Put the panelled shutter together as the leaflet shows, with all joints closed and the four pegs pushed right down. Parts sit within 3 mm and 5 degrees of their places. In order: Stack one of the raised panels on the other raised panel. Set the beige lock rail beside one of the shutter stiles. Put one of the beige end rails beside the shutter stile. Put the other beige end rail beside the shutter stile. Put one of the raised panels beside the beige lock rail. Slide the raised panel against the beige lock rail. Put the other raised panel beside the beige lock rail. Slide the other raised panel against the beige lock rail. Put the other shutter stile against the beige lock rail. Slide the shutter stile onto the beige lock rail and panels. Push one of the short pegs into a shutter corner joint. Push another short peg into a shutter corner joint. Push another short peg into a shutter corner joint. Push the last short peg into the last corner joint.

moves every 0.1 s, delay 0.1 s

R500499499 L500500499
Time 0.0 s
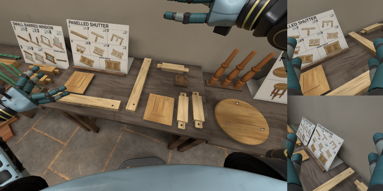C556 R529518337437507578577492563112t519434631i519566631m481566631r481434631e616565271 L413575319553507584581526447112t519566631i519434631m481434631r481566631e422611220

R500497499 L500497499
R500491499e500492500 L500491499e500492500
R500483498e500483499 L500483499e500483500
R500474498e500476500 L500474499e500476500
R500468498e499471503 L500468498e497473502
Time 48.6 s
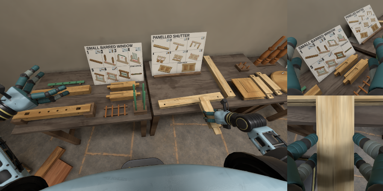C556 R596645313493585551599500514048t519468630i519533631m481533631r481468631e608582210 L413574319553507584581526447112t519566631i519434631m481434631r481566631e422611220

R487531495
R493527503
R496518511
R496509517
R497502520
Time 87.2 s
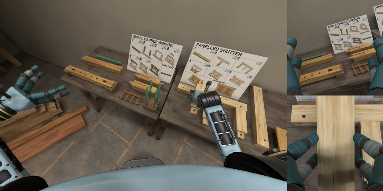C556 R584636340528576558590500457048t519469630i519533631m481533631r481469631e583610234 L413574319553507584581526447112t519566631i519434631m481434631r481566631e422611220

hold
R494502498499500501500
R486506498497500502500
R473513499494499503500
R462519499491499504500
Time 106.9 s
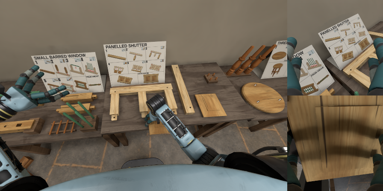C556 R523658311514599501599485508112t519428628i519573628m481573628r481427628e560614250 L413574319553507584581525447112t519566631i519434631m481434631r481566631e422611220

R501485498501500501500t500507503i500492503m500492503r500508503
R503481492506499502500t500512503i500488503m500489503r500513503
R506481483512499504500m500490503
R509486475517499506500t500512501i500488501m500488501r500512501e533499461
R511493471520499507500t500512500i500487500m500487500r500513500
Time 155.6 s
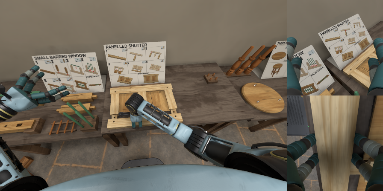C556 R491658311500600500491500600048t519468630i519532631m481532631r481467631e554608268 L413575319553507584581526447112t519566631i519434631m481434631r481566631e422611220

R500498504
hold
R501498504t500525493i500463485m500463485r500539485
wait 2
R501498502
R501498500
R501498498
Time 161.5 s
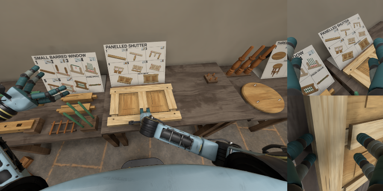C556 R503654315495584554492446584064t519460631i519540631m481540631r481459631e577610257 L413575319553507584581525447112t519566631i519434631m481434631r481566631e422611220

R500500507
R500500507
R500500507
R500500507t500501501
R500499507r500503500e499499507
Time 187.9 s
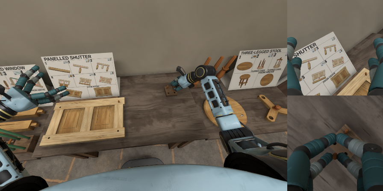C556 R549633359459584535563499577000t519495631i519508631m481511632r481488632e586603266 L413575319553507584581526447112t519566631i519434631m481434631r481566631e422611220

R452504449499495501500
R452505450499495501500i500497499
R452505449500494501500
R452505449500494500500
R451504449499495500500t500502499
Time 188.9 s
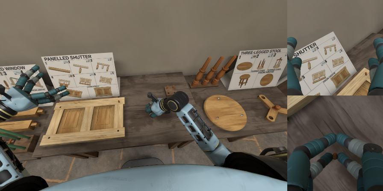C556 R508636318455584528552499586000t519495631i519509631m481510632r481488632e577612244 L413575319553507584581525447112t519566631i519434631m481434631r481566631e422611220

R453504450499495501500
R454503450499495501500
R455503452500495501500
R461503458500495500500
R471502467
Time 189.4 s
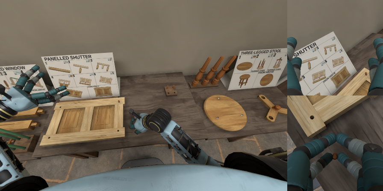C556 R488638298453584525546499589000t519495631i519509631m481510632r481488632e569614236 L413575319553507584581525447112t519566631i519434631m481434631r481566631e422611220

R482501479
hold
R497500496500499501500
hold
hold
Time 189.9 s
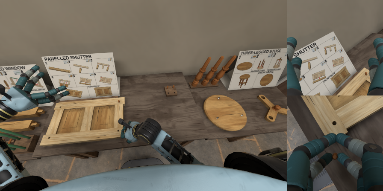C556 R479639289452585524543499590000t519495631i519509631m481510632r481488632e565614233 L413575319553507584581525447112t519566631i519434631m481434631r481566631e422611220

hold
hold
hold
R502500499
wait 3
R498499502
R493499504
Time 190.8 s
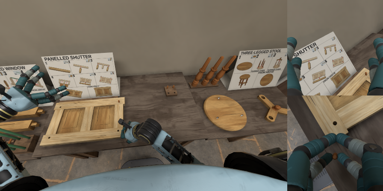C556 R479639289452584523543499590000t519495631i519509631m481510632r481488632e565614232 L413575319553507584581525447112t519566631i519434631m481434631r481566631e422611220

R484499508499500500500e484502513
R476499511e477502517
R471499513499500500500
R469499514499500500500
R470500514499500500500
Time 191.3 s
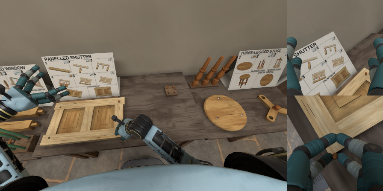C556 R471639293452585522543500590000t519495631i519509631m481510632r481488632e558614237 L413575319553507584581525447112t519566631i519434631m481434631r481566631e422611220

R474503512
R483508508
R492512504
R498510501500500501500
hold
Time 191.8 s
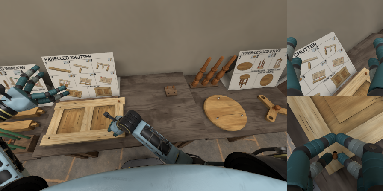C556 R462642298452585521543501590000t519495631i519509631m481510632r481488632e549614243 L413575319553507584581525447112t519566631i519434631m481434631r481566631e423611220

hold
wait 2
R500500499
R500501499
R500503499
R500505499
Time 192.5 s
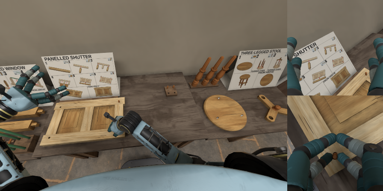C556 R462643298452585521543502590000t519495631i519509631m481510632r481488632e549614243 L413575319553507584581525447112t519566631i519434631m481434631r481566631e423611220

R501506499
R501506499
R501506499
R501506499
R501506499
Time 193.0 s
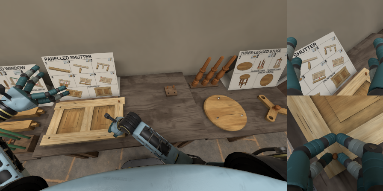C556 R461646298452585521543502590000t519495631i519509631m481510632r481488632e549614242 L413575319553507584581525447112t519566631i519434631m481434631r481566631e422611220

R501506499
R501507499
R501507499
R501506499
R501506499
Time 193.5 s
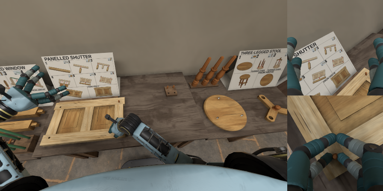C556 R461649298452585521543502590000t519495631i519509631m481510632r481488632e550614242 L413575319553507584581525447112t519566631i519434631m481434631r481566631e422611220

R501506499
R501506499
hold
hold
R501499499
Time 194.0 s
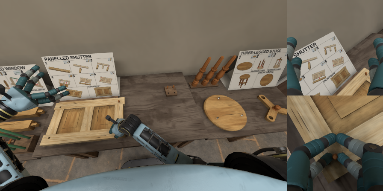C556 R461651298452585521543501590000t519495631i519509631m481510632r481489631e550614242 L413575319553507584581525447112t519566631i519434631m481434631r481566631e422611220

hold
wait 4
Rt500501499i500498499m500494498r500506498
Rt500495500i500503500m500499499r500502499
Rt500487500i500509500m500505499r500495499
Rt500485500i500512500m500508499r500493499
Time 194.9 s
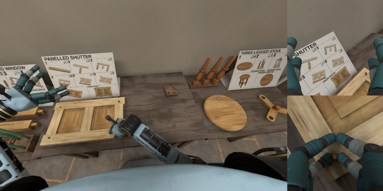C556 R461651297452585521543502590001t519493631i519510631m481511632r481488632e550614242 L413575319553507584581525447112t519566631i519434631m481434631r481566631e422611220

Rm500508499r500492499
Rt500495500i500505500m500505500r500495500
R501497500
R501490500
R502479501t500499500i500501500m500502500r500499500
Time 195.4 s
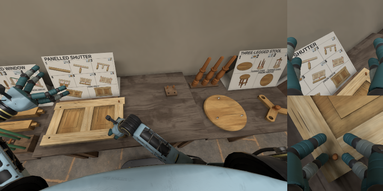C556 R461650298452585521543502590024t519480631i519520631m481519631r481481631e550614242 L413575319553507584581525447112t519566631i519434631m481434631r481566631e422611220

R505464503500501500500
R513458510500503500500
R526467522500506500500
R537480534500509500500t500501500
R545492541500511500500
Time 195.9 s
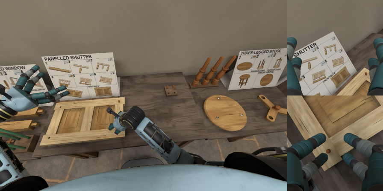C556 R467637302452585523546502589026t519479631i519521631m481521631r481480631e550614243 L413575319553507584581525447112t519566631i519434631m481434631r481566631e423611220

R548498544501512500500
R549500544501512500500
R549501544501513499500
R549501543501513499500e516499513
R549501544501513499500
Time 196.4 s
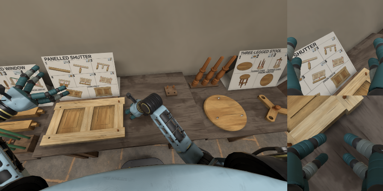C556 R487637321457585531561502579025t519480631i519521631m481521631r481480631e556614246 L413575319553507584581525447112t519566631i519434631m481434631r481566631e422611220

R549501544501512500500
R549501544501512500500
R549500544501512500500
R549500543501513500500
R549500544501513500500
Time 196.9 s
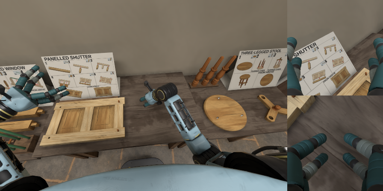C556 R508637340463585539574501567025t519480631i519521631m481521631r481480631e561613253 L413575319553507584581525447112t519566631i519434631m481434631r481566631e422611220

R549501544501513499500
R549501544501512499500
R548501544501512500500
R548501543501513500500
R548502543501513500500
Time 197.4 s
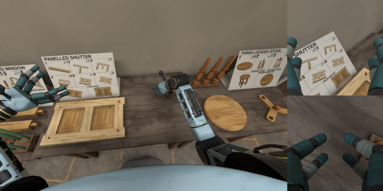C556 R528638359471584545585501553025t519480631i519521631m481521631r481480631e565610261 L413575319553507584581525447112t519566631i519434631m481434631r481566631e422611220

R547502542501514499500
R541504537501513499500
R529505526501511499500
R517505514501509499500
R508503505
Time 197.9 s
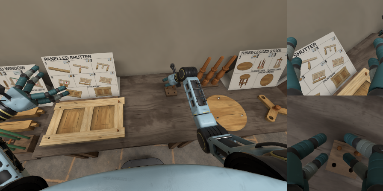C556 R545640374479584550593501537025t519480631i519521631m481521631r481480631e567606271 L413575319553507584581526447112t519566631i519434631m481434631r481566631e422611220

hold
hold
hold
R499504502
R499508504
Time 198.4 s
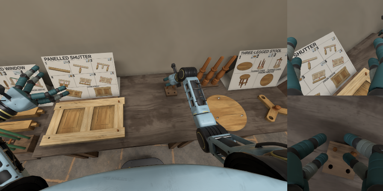C556 R547641375482584551594500534025t519480631i519521631m481521631r481480631e566606272 L413575319553507584581525447112t519566631i519434631m481434631r481566631e422611220

R498516506
R497521507
R497522505
R499519502501500501500
R500513499
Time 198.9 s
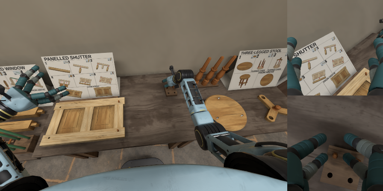C556 R545648378482584551594500534025t519480631i519521631m481521631r481480631e565605274 L413575319553507584581525447112t519566631i519434631m481434631r481566631e422611220

hold
R501502499500500500500
Rt500504500i500496500m500495500r500504500
hold
Rt500504500i500496500r500504500
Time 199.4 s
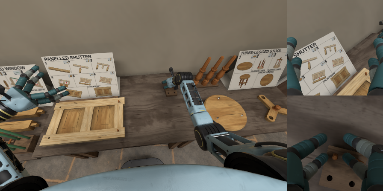C556 R545651378481584551594500534021t519482631i519519631m481519631r481481631e565605273 L413575319553507584581526447112t519566631i519434631m481434631r481566631e422611220

Rt500504500i500496500m500495500r500504500
Rt500504500i500496500m500495500r500504500
Rt500504500i500496500m500495500r500504500
Rt500504500i500496500m500495500r500504500
Rt500504500i500496500m500495500r500504500
